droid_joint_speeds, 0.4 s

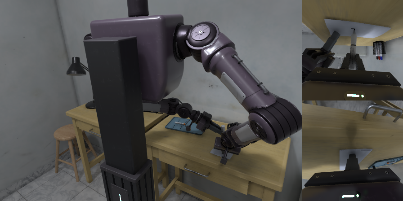R joints -41 47 -15 108 -4 -17 46, 318 -264 17, 57 22 -79, -17 97 15, 0. L joints 10 3 -49 76 -33 -15 -5, 371 -231 100, 16 -87 -47, 99 12 11, 17. Torso joints 827. Base. Camera -581 -426 656, 79 50 -37, 51 -86 -7

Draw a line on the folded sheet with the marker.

[0.00, 0.00, 0.00, 0.00, 0.00, 0.00, 0.00, 1.00, 0.28, -0.15, 0.06, -0.38, -0.11, 0.12, 0.02, 1.00, 0.000, 0.000, 0.000, 0.000]
